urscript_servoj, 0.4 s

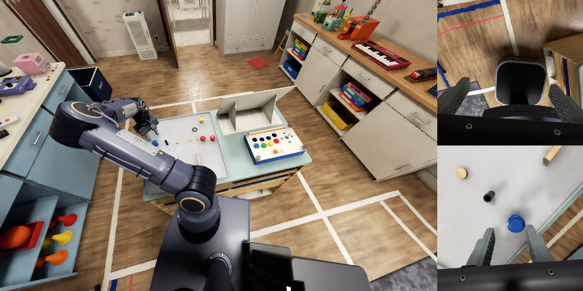R joints 0 56 -72 87 49 57 132, 405 -525 89, 0 0 -100, 46 89 0, 42. L joints -23 16 2 86 -19 86 28, 426 131 376, 0 0 -100, 0 -100 0, 110. Torso joints 472. Base. Head -83 57. Camera -19 -71 753, 6 -55 -83, -99 -12 0
servoj([0.0061, 0.9754, -1.2615, 1.5228, 0.8540, 1.0001, 2.2968]) # right
rq_move(157) # right
servoj([-0.4048, 0.2867, 0.0333, 1.5082, -0.3262, 1.5041, 0.4854]) # left
rq_move(0) # left
set_torso([0.472])
set_base([0.000, 0.000, 0.0000])
set_head([-1.4511, 0.9864])

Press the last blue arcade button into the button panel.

servoj([0.0093, 0.9909, -1.2505, 1.4791, 0.8539, 1.0157, 2.3231]) # right
set_base([0.000, 0.000, -0.0001])
set_head([-1.4488, 0.9864])
